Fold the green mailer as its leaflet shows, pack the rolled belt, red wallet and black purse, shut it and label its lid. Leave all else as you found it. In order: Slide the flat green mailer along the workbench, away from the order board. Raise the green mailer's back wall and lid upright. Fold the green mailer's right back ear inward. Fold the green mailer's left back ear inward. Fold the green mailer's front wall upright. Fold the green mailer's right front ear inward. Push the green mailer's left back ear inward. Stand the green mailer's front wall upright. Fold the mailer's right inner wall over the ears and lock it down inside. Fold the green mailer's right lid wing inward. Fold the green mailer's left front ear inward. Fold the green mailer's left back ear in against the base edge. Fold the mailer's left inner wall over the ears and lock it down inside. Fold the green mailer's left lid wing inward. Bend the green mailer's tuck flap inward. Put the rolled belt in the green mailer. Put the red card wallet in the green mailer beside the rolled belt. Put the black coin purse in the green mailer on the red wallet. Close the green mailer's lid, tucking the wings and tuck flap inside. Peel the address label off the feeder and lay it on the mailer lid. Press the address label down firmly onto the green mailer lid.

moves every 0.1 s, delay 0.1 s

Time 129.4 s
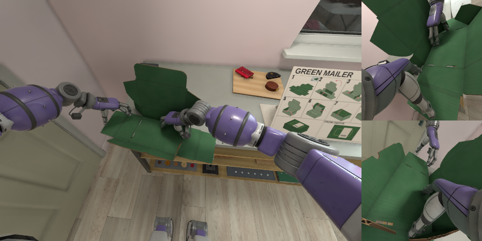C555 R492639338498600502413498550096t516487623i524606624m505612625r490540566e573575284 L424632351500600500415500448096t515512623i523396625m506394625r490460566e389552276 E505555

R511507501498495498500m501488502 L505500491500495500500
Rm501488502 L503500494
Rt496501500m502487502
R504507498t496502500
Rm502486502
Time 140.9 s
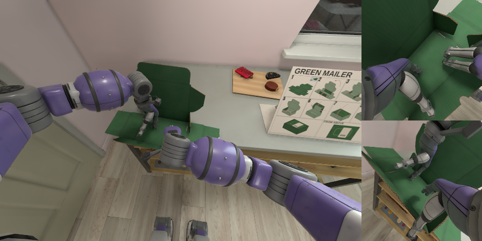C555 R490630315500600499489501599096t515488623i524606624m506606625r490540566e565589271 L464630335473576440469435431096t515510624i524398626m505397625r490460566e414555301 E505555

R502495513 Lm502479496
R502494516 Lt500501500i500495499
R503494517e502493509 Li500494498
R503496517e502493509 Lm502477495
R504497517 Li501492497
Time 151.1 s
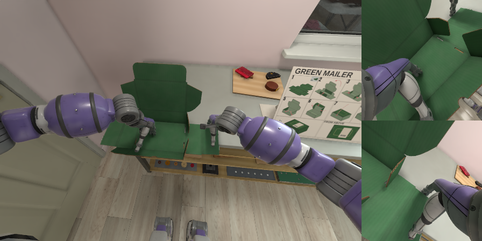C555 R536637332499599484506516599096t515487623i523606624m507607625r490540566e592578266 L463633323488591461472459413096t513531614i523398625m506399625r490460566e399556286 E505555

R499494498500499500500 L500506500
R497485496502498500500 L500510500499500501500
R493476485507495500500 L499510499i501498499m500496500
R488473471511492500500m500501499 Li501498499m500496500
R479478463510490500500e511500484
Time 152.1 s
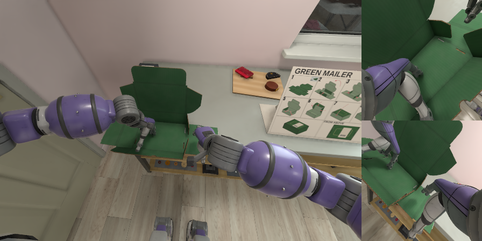C555 R516624308500600501482499598096t515487623i523606624m507606625r490540566e592582260 L464634324488592463472461412096t513531614i523403627m506403625r490460566e399557286 E505555

R487501491499497500500
hold
hold
Ri501498501
R500499500
R497490499i501497501 L499507497494501502500
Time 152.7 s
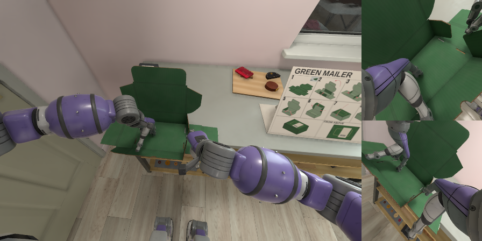C555 R512624306500600500480500598096t515487623i523607624m507606625r490540566e590584260 L464634324488592463472461412096t513531614i523403627m506403625r490460566e399557286 E505555

R492480499 L499507498492501502500
R480480501 L499507498491500503500
R468486502i500501500 L499507498491500503500
R461497505500499500500e462509519 L499507498491500503500
R461506506e464508516 L499508498492500503500
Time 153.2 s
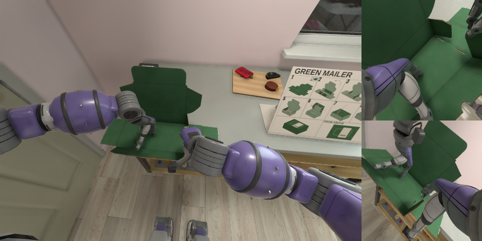C555 R502617306500600500480500598096t515487623i524605624m507606625r490540566e577587268 L464633325487589456472454416096t513531614i523403627m506403625r490460566e401557289 E505555

R471520505e475508505
R483530503e487508495
R491531501e494506492 L498509495495501502500
R495525502
R498513509
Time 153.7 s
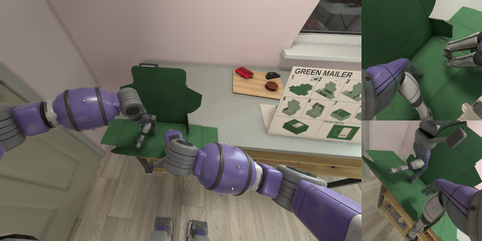C555 R491629307500600500479500598096t515487623i524605625m507606625r490540566e569591267 L464633325486588454472452417096t513531614i523404627m506403625r490460566e402557290 E505555

R500501516 L498509495
R502494519
R502492518
R502492519t499502500
R502493520t499504501
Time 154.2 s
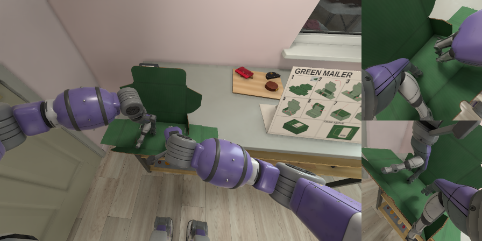C555 R491628315500600500479500598096t516484622i524605625m507606625r490540566e569589271 L464633325486588454472452417096t513531614i523403627m506403625r490460566e402557290 E505555

R502496520
R502498519t498508503e501493510
R502500513t498509503
Rt499509503
R501502502t499509503
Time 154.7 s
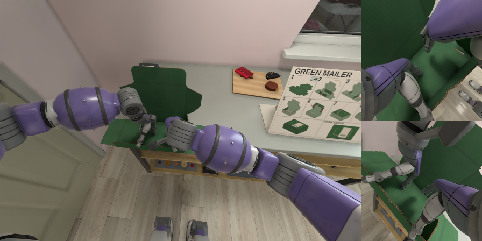C555 R492626323500600499479501598096t515485622i524605625m507606625r490540566e568586275 L464633325486587454472452417096t513531614i523403627m506403625r490460566e402557290 E505555

hold
Rt500507502
hold
hold
Rt500503500 Lt500497502
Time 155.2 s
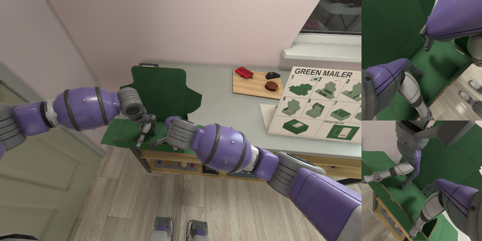C555 R492626323500600500479500598096t514489623i524605625m507606625r490540566e568586275 L464633325486587454472452417096t513531614i523403627m506403625r490460566e402557290 E505555

Rt500502500 Lt501488507
Rt499500499 Lt501486507
Rt499498499
Rt498496499
Rt499496499 Lt500495502
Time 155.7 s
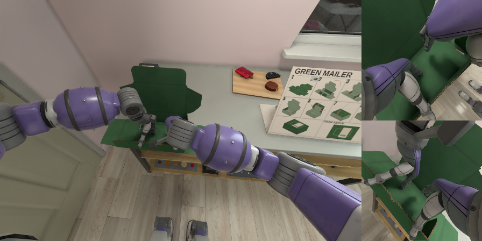C555 R492626323500600500479500598096t514487621i524605625m507606625r490540566e569586275 L464633325486587454472452417096t514519620i523403627m506403625r490460566e402557290 E505555

L498509496496500502500t501494503
Rt501501501
Rt502503502
Rt502504502
hold
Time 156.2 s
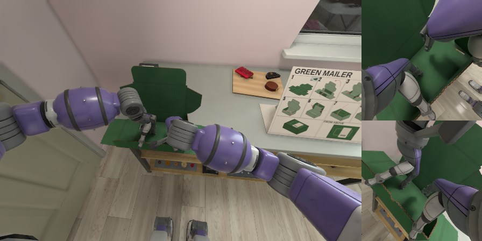C555 R492626323500600500479500598096t515487622i524605625m507606625r490540566e569586274 L464633325486587454473451417096t515517621i523403627m506402625r490460566e402557290 E505555

Rt500501501
R500499500t500501501
R502488498
R504478497500498500500
R508479503500492500500
R512485510500486500500
